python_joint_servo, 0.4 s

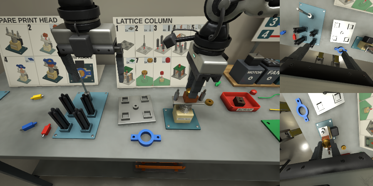R joints 126 31 -115 107 -62 77 153, 402 -108 146, 0 0 -100, 100 5 0, 26. L joints 121 43 -98 113 116 -94 75, 369 148 195, 0 0 -100, 10 -99 0, 108. Torso joints 367. Base. Head 7 43. Camera 122 10 385, 72 9 -69, 12 -99 0
right.servo_j([2.194, 0.537, -2.013, 1.862, -1.082, 1.352, 2.672])
right.gripper.move(0.026)
left.servo_j([2.110, 0.747, -1.709, 1.969, 2.022, -1.635, 1.314])
left.gripper.move(0.108)
torso.move(0.367)
base.move(0.000, 0.000, 0.000)
head.move(0.119, 0.759)

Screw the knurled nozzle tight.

right.servo_j([2.195, 0.536, -2.016, 1.863, -1.082, 1.349, 2.694])
right.gripper.move(0.041)
